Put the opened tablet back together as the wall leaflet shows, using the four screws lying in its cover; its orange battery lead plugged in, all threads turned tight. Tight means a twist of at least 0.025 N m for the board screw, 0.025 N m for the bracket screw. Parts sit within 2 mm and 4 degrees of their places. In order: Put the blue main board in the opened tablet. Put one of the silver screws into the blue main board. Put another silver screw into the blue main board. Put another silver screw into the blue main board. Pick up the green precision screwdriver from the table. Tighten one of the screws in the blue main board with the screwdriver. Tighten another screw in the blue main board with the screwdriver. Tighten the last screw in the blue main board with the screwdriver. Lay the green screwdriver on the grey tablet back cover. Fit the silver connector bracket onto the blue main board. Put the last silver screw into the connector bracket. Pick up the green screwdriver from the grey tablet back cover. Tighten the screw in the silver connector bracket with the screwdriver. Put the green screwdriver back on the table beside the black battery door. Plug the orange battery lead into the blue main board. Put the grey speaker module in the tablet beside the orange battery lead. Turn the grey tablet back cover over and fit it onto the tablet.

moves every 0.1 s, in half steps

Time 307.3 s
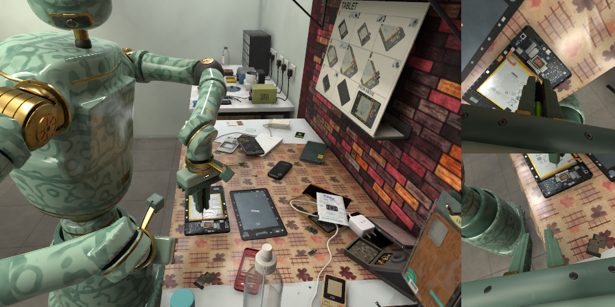C529 R464621364507573568599500490020e390584309 L482625400500600500430500428010e485551471

L500500500498390500500
L500498500498396500500
L500498502500434500500
L498498500500474500500
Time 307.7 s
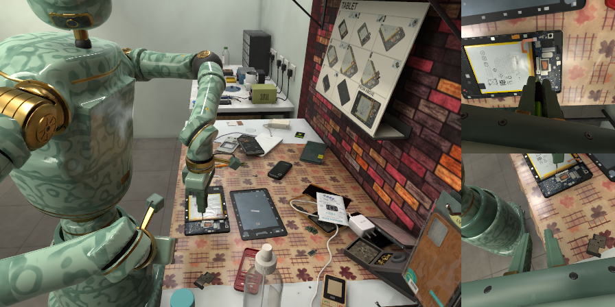C529 R464621364507573568599500490020e390584309 L482625400500600500483500401010e484545469

hold
hold
L500500500
L500504500
L500506500
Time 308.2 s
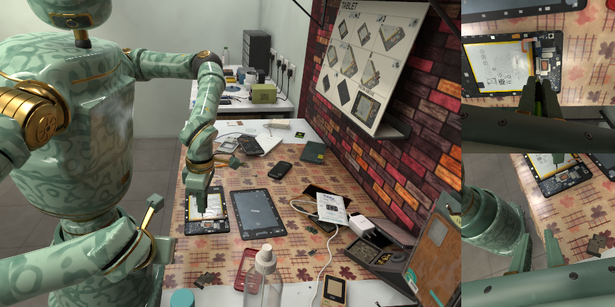C529 R464621364507573568599500490020e390584309 L482625400500600500483500401010e484546469

L498506500
hold
hold
L500508502
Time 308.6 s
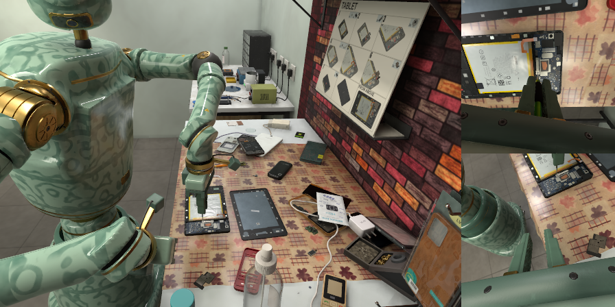C529 R464621364507573568599500490020e390584309 L482626400500600500483500401010e484546469

L500510502500508500500
L500510502500544500500
L500512502502584500500
L498512502502606500500
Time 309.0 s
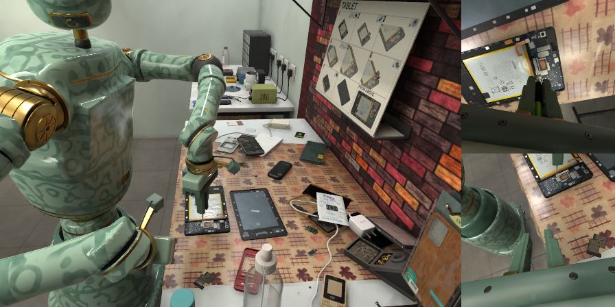C529 R464621364507573568599500490020e390584309 L482626400500600500455500411010e484549470

L498512502502612500500
L498512502502612502500
L500512502502612502500
L500512502502612500500
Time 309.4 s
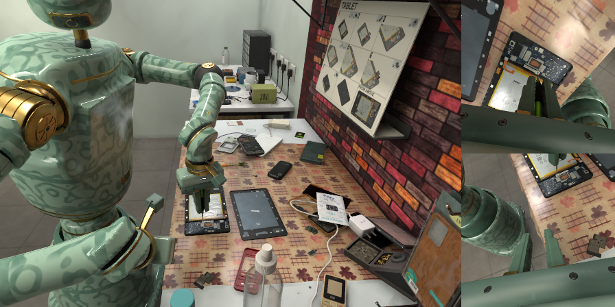C529 R464621364507573568599500490020e390584309 L482626400500600500405500470010e485555471

L498512502502612500500
L498512502502612500500
L501512504502612502500
L501512504502612502500
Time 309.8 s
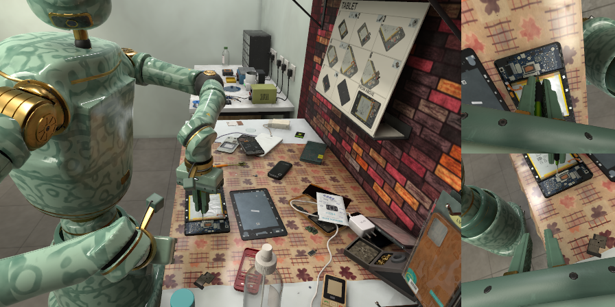C529 R464621364507573568599500490020e390584309 L481626400500600500412500548010e485561472

L501512504502610500500
L500512502502612500500
L500512502502612502500
L500512502502612502500
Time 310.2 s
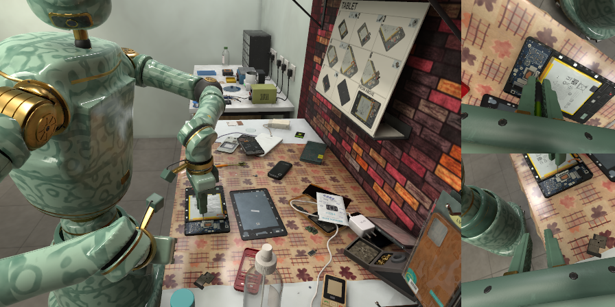C529 R464621364507573568599500490020e390584309 L481626400500600500472500596010e484567473

L498512502500612500500
L499512504500612500500
L499512504502612502500
L500512502502610502500
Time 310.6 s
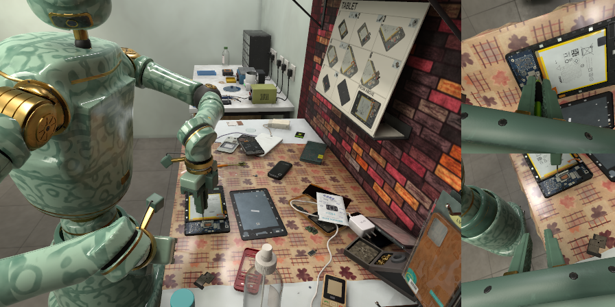C529 R464621364507573568599500490020e390584309 L481626400500600500550500586010e483572473

L500512502502610502500
L500512502502612502500
L500512502502614502500e486538498
L500512502502612502500
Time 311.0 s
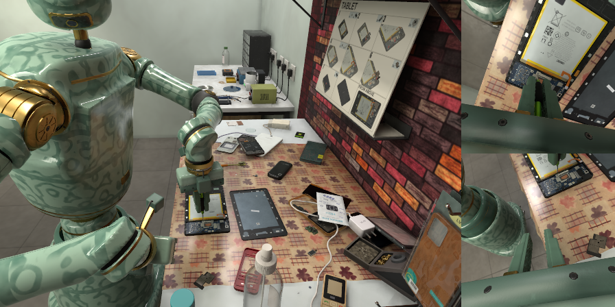C529 R464621364507573568599500490020e390584309 L482626400500600500597500524010e481577473

L500512502502604502500
L500512502500566500500
L498512502500526500500
hold
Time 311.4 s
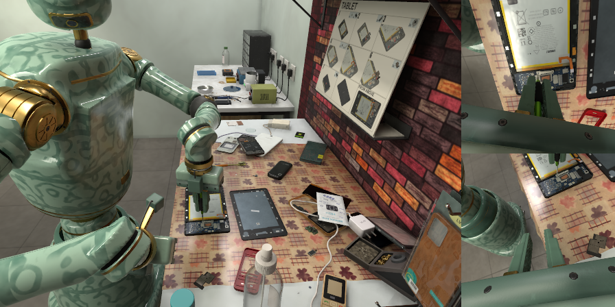C529 R464621364507573568599500490020e390584309 L482625400501600499597499476010e480580473

hold
L500504502
L500494502500494502500
L498494502500456502500
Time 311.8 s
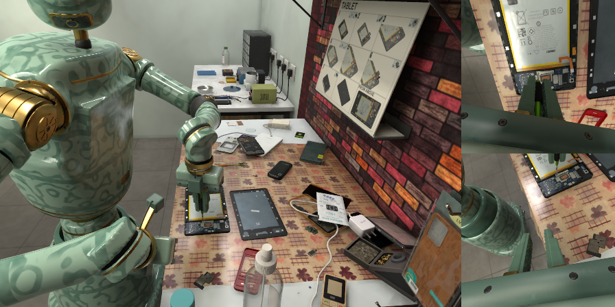C529 R464621364507573568599500490020e390584309 L482625400500600500597500477010e480580473

L498494502500416500500
L498498500500394498500
L498498500498392498500
L498498500498390500500
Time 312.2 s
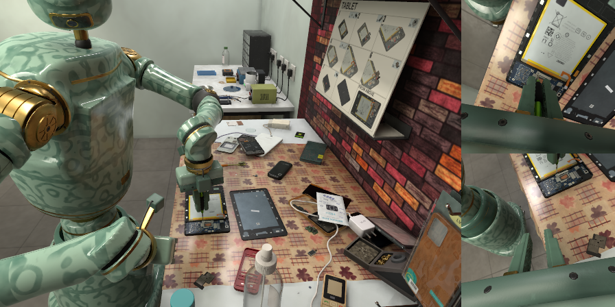C529 R464621364507573568599500490020e390584308 L481625400500600500589500545010e482574473

L498498500498392500500
L500498500500388500500
L500500500500390500500e506480499
L500500500498390500500
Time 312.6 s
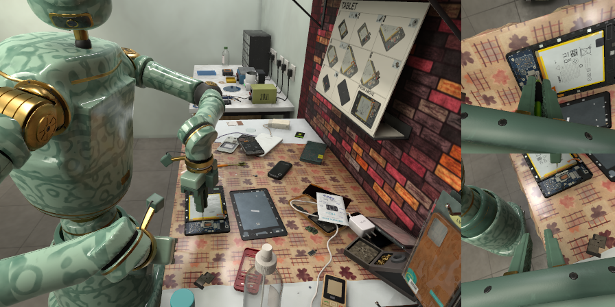C529 R464621364507573568599500490020e390584308 L481625400500600500531500595010e484569473

L500500500498398498500
L498500500500436498500
L498504500500476500500
L498510500
